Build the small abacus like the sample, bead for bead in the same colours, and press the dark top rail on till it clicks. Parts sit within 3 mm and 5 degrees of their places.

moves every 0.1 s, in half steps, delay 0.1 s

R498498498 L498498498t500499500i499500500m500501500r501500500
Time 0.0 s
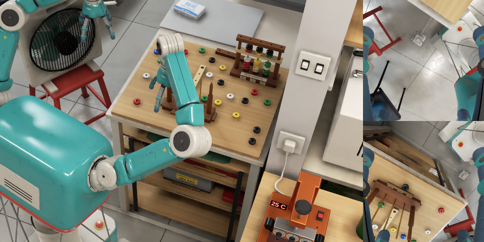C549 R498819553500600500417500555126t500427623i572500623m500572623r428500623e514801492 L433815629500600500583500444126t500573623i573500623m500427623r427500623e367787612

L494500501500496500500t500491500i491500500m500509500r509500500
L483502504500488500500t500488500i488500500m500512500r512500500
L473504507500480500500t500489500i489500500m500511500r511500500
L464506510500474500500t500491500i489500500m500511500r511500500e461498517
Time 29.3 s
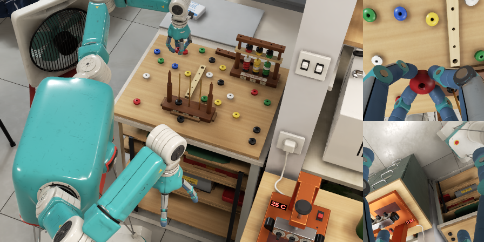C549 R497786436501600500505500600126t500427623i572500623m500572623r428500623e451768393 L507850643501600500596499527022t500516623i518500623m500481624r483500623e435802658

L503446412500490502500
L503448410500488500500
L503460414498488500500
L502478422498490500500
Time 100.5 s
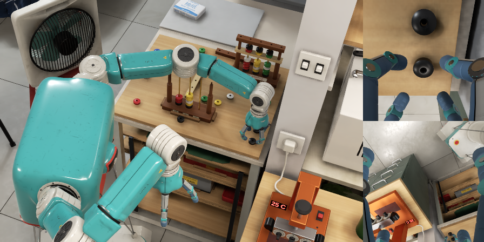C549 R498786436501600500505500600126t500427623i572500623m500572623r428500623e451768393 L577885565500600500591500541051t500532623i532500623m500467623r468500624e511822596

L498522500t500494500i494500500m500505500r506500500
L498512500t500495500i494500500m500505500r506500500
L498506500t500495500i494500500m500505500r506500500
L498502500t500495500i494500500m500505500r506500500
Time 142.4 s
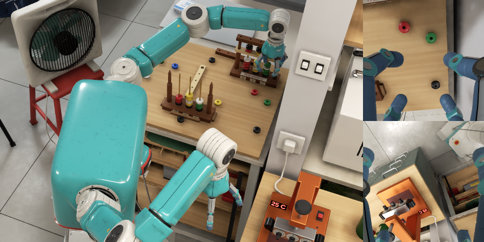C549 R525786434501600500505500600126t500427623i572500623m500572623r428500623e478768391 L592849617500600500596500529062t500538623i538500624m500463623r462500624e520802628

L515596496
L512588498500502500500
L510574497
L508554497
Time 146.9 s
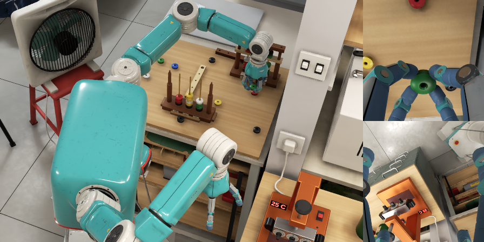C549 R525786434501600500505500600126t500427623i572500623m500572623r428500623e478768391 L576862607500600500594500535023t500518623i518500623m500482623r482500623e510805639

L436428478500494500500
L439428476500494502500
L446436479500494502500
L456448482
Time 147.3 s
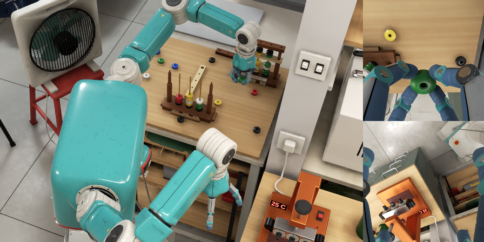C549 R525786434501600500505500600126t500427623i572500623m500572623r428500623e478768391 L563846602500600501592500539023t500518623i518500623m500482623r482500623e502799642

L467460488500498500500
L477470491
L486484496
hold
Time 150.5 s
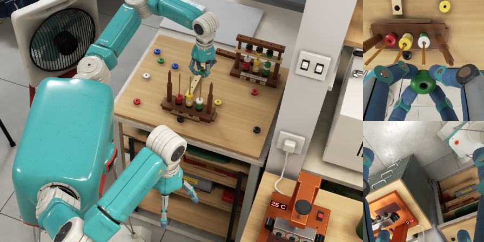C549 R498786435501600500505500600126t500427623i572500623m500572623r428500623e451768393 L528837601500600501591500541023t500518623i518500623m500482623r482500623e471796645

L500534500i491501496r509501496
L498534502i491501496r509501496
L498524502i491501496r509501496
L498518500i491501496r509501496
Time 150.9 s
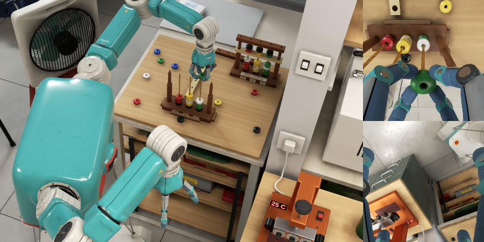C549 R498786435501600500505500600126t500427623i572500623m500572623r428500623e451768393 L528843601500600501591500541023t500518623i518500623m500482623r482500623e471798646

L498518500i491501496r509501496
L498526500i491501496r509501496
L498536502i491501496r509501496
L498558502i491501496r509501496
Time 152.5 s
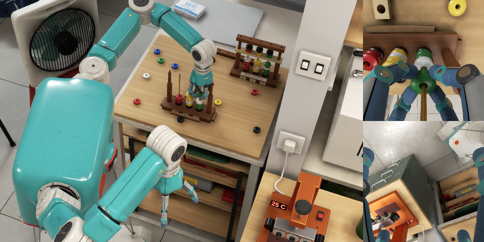C549 R498786435501600500505500600126t500427623i572500623m500572623r428500623e451768393 L528867601500600501591500541023t500518623i518500623m500481623r482500623e472805648

Lt500503500i503500500m500497500r497500500
Lt500504500i504500500m500496500r496500500
Lt500508500i508500500m500492500r492500500
Lt500515500i516500500m500485500r484500500
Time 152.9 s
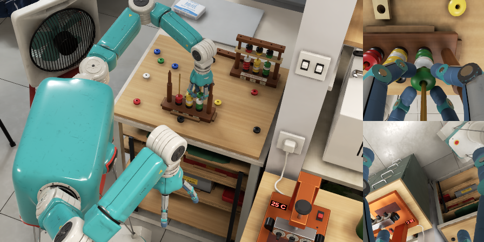C549 R498786435501600500505500600126t500427623i572500623m500572623r428500623e451768393 L528867601500600501591500541029t500521623i520500623m500479623r479500623e472805648

Lt500515500i516500500m500485500r485500500
hold
hold
hold
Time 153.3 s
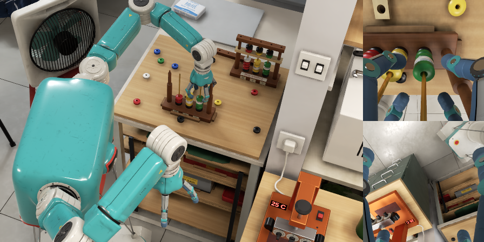C549 R498786435501600500505500600126t500427623i572500623m500572623r428500623e451768393 L528867601500600501591500541058t500536623i535500624m500465623r465500624e472805648

hold
hold
hold
L500490500
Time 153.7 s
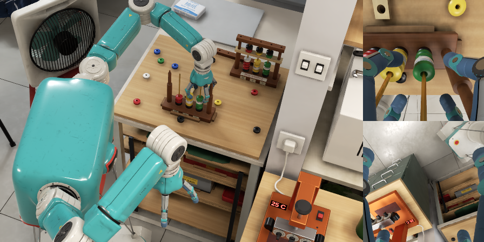C549 R498786435501600500505500600126t500427623i572500623m500572623r428500623e451768393 L528867601500600501591500541062t500537623i538500624m500462623r463500624e472805648

L500478500
L498460500
L498444500
L500426500e495476495
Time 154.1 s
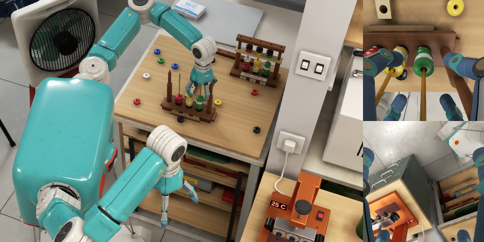C549 R498786435501600500505500600126t500427623i572500623m500572623r428500623e451768393 L528863601500600501591500541062t500537623i538500624m500462623r463500624e472803648

L500408500e495468491
L505406507500508500500
L514422516500520500500
L523444523500530500500
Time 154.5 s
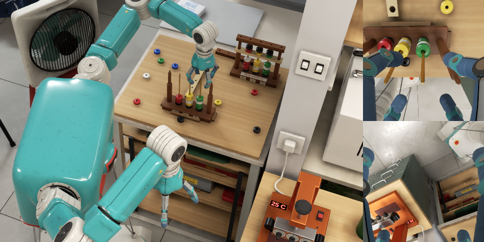C549 R498786435501600500505500600126t500427623i572500623m500572623r428500623e451768393 L528845602500600501592499539062t500537623i538500624m500462623r463500624e471798646

L527462528500534500500
L526472530500534500500
L526476530500534500500
L528480530500534500500
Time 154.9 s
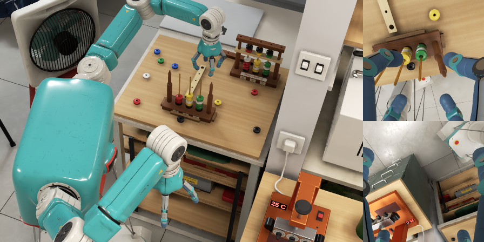C549 R498786435501600500505500600126t500427623i572500623m500572623r428500623e451768393 L534836607500600500599500516062t500537623i538500624m500462623r463500624e473797645

L528490530500536500500
L528498530500536500500
L526500530500536500500
L527502528500534500500
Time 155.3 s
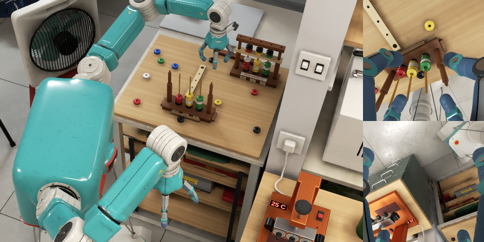C549 R498786435501600500505500600126t500427623i572500623m500572623r428500623e451768393 L540834614500600500599500490062t500537623i538500624m500462623r463500624e476797643

L527504528500534498500
L528504530500536498500
L528502530500536500500
L526502530500534500500
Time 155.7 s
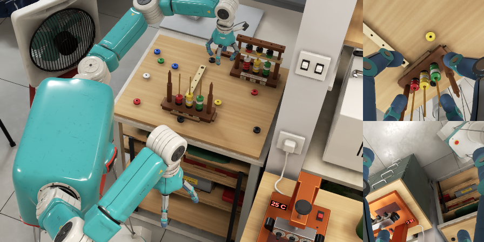C549 R498786435501600500505500600126t500427623i572500623m500572623r428500623e451768393 L547835620500600500593500464062t500537623i538500624m500462623r463500624e479799641

L527504528500534500500
L526504530500536500500
L529502528500536500500
L527502526500532498500
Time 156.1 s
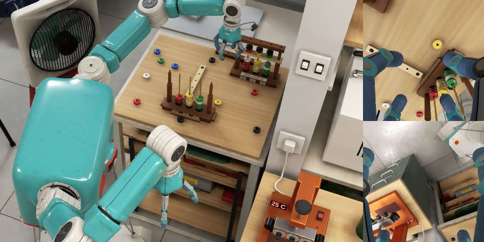C549 R498786435501600500505500600126t500427623i572500623m500572623r428500623e451768393 L553836626499600500581500441062t500537623i538500624m500462623r463500624e483801638

L521502523500528498500
L516500518500522500500
L510500513500516500500
L507498509500510500500
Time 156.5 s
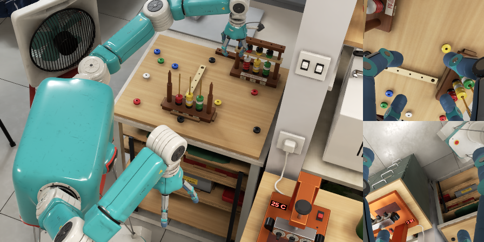C549 R498786435501600500505500600126t500427623i572500623m500572623r428500623e451768393 L558837631500600499567500426062t500537623i538500624m500462623r463500624e488802635

hold
L500496500502502498500
L498498500
L498498500500500500500
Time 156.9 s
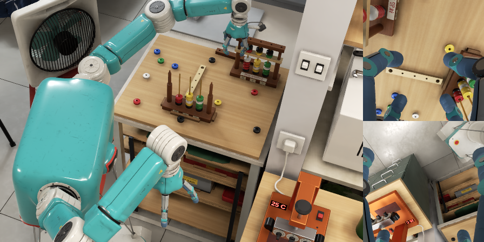C549 R498786435501600500505500600126t500427623i572500623m500572623r428500623e451768393 L559838632500600500563500422062t500537623i538500624m500462623r463500624e489802634

B504500500
B517500500
B531500500
B540500500
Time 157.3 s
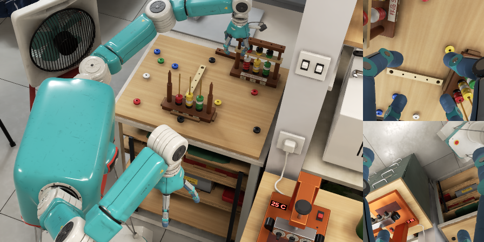C549 R500785435501600500505500600126t500427623i572500623m500572623r428500623e454768392 L561837632500600500563500422062t500537623i538500624m500462623r463500624e492802634

B540500500
B531500499
B516500498
hold
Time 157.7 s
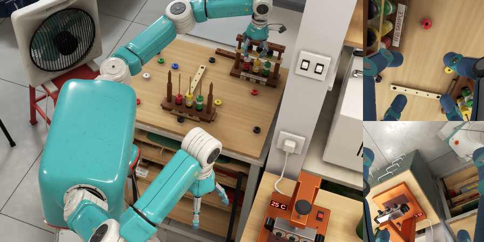C549 R518786434500600500505500600126t500427623i572500623m500572623r428500623e470768392 L578838631499600500563500423062t500537623i538500624m500462623r463500624e507802633

hold
hold
L502500500
hold
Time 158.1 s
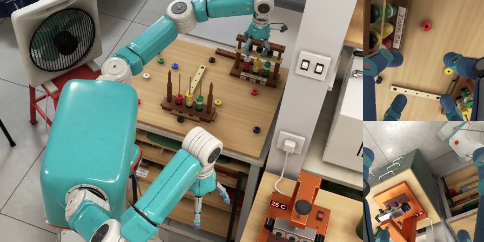C549 R518786434501600500505500600126t500427623i572500623m500572623r428500623e471768392 L579838631500600500563500423062t500537623i538500624m500462623r463500624e508802633

hold
hold
hold
L502520498
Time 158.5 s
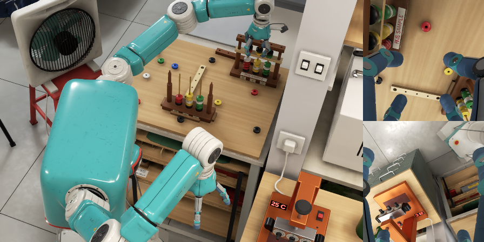C549 R518786434501600500505500600126t500427623i572500623m500572623r428500623e471768391 L579837631500600500563500422062t500537623i538500624m500462623r463500624e509802633

L504544497
L508566497
L513580496
L513594494
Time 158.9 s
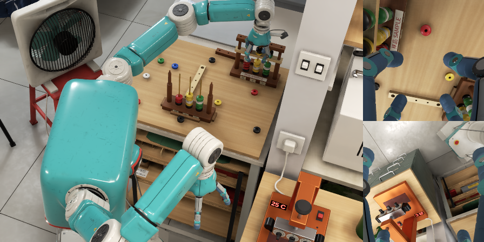C549 R518786434501600500505500600126t500427623i572500623m500572623r428500623e471768391 L580846631500600500563500422062t500537623i538500624m500462623r463500624e509806634

L513598494
L513588496
L511572495
L507554495
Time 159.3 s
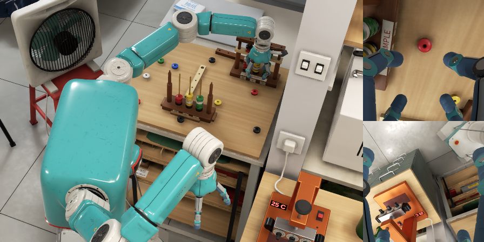C549 R518786434501600500505500600126t500427623i572500623m500572623r428500623e471768391 L584867629500600500563500422062t500537623i538500624m500462623r463500624e511815634

L504536499
L502518500
hold
hold
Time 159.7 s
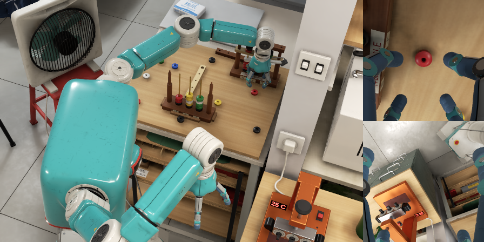C549 R518786434501600500505500600126t500427623i572500623m500572623r428500623e471768392 L585876629500600500563500422062t500537623i538500624m500462623r463500624e512819633

hold
hold
hold
L498494500
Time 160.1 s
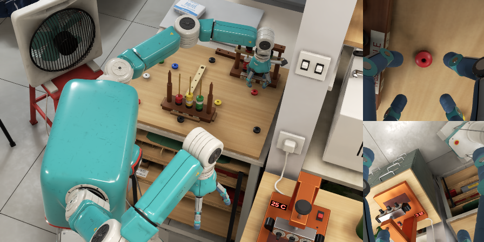C549 R518786434501600500505500600126t500427623i572500623m500572623r428500623e471768392 L585876629500600500563500422062t500537623i538500624m500462623r463500624e512819633

hold
hold
hold
L498516502t500495500i494500500m500505500r506500500
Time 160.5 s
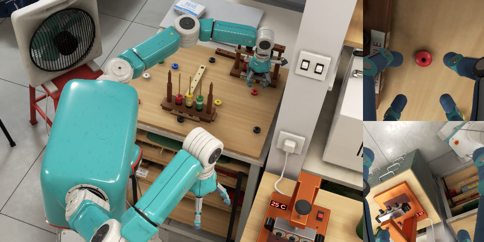C549 R518786434501600500505500600126t500427623i572500623m500572623r428500623e471768391 L585876629500600500563500422062t500537623i538500624m500462623r463500624e512819633

L496534501
L496546501t500495500m500505500
L498548500t500495500i494500500m500505500r506500500
L498544500t500495500i494500500m500505500r506500500
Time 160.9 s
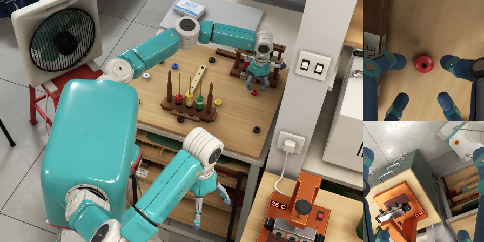C549 R518786434501600500505500600126t500427623i572500623m500572623r428500623e471768392 L585882629500600500563500422054t500533623i533500624m500466623r468500624e512822633

L498536500t500495500i494500500m500505500r506500500
L498524502t500495500i494500500m500505500r506500500
L498512500t500495500i494500500m500505500r506500500
L498506500t500495500i494500500m500505500r506500500
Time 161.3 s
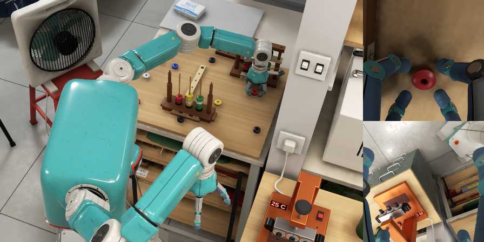C549 R518786434501600500505500600126t500427623i572500623m500572623r428500623e471768392 L585891629500600500563500422042t500527623i527500624m500472623r474500624e513826633

Lt500495500i494500500m500505500r506500500
Lt500495500i494500500m500505500r506500500
Lt500495500i493500499m500505500r506500499
Lt500495500i493500499m500505500r507500499
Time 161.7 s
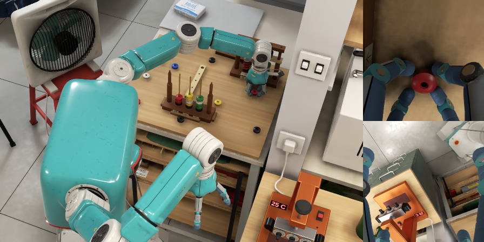C549 R518786434501600500505500600126t500427623i572500623m500572623r428500623e471768392 L585892629500600500563500422031t500521623i522500624m500477623r480500624e513826633

Lt500495500i493500499m500505500r506500499
Lt500500499i498500500m500505500r501500500
Lt500498500i497500499m500502500r503500499
L496490499t500495497i491500496m500506497r508500496
